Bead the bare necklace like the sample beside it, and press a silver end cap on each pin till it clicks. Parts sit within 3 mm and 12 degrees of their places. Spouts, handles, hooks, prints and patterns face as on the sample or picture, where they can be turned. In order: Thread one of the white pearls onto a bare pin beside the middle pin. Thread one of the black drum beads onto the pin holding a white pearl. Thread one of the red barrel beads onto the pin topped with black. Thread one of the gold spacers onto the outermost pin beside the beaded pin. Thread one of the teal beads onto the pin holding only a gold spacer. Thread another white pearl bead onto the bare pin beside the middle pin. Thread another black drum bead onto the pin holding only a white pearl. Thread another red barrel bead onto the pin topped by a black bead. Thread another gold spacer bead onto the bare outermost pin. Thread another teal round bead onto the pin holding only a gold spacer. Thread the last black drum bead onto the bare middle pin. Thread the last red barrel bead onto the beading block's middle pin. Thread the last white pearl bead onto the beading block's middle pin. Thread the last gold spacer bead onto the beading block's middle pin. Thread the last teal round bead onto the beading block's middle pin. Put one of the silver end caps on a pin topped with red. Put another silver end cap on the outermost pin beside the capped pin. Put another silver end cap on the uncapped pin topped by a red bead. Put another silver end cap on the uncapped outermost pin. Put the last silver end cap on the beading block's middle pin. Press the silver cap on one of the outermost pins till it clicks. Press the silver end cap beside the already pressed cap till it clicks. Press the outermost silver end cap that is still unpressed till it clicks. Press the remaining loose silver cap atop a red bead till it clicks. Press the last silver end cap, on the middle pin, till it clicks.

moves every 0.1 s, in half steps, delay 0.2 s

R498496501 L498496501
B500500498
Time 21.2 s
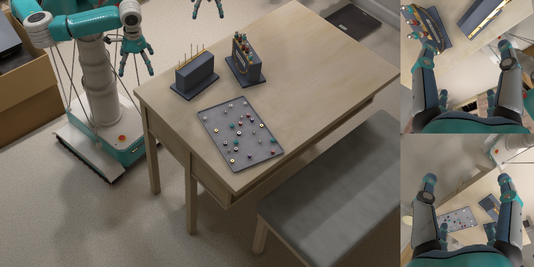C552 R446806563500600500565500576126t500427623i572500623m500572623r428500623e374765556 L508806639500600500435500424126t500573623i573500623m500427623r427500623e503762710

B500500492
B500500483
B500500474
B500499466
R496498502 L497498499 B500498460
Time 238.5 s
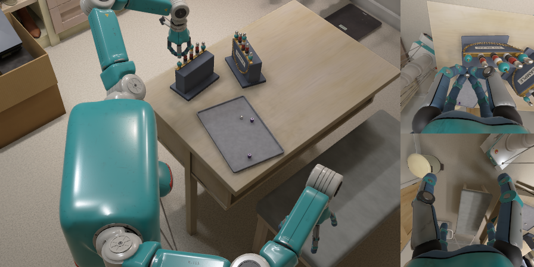C552 R573805408500600500490500600126t500427623i572500623m500572623r428500623e529765351 L480830602500600500498500600008t500511623i511500623m500489623r490500623e418750575

hold
hold
hold
hold
L498514501
L498530501
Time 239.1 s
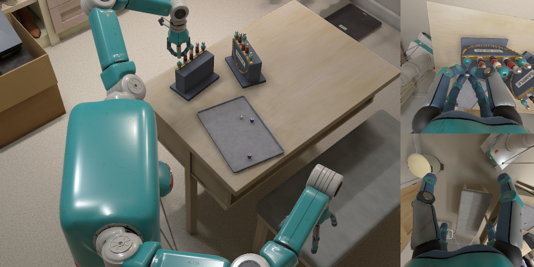C552 R573805408500600500491500600126t500427623i572500623m500572623r428500623e529765351 L480831602500600500495500600008t500511623i511500623m500489623r490500623e418750575

L498530501
L499520498
L499512498
L497508499
L498506501
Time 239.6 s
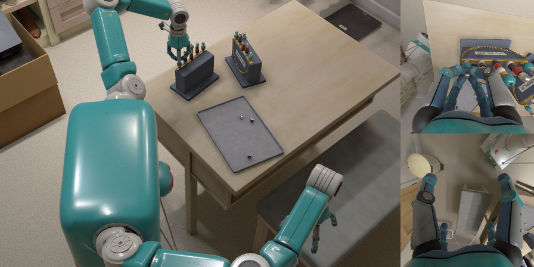C552 R573805408500600500490500600126t500427623i572500623m500572623r428500623e529765351 L480837602500600500495500600008t500511623i511500623m500489623r490500623e420751576

L500504500
hold
hold
L499498498t500494497i490500495m500510495r510500495
L499500498t500498499i497500499m500503499r503500499
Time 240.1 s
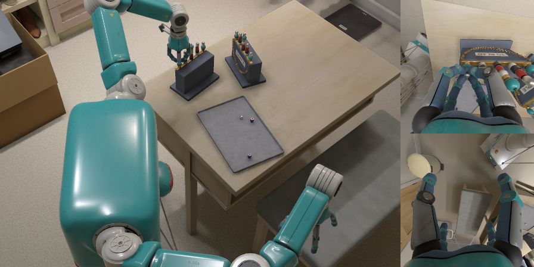C552 R573805408500600500490500600126t500427623i572500623m500572623r428500623e529765351 L480839603500600500495500600008t500511623i511500623m500489623r490500623e421752576

Lt500501500i501500500m500499500r499500500
L499498498t500502500i502500500m500498500r498500500
L498496501t500503500i503500500m500497500r497500500
L498490501t500504500i504500500m500496500r496500500
L498478501t500507500i507500500m500493500r492500500
L499468498
L508452494500502500500m500495500e487500495
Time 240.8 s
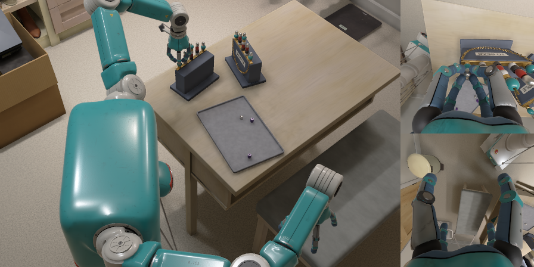C552 R573805408500600500490500600126t500427623i572500623m500572623r428500623e529765351 L480839602500600500495500600015t500515623i514500623m500486623r486500623e421751576

L522442485r498500500
L546452470
L569470454500502500500
L581492447
L585508445
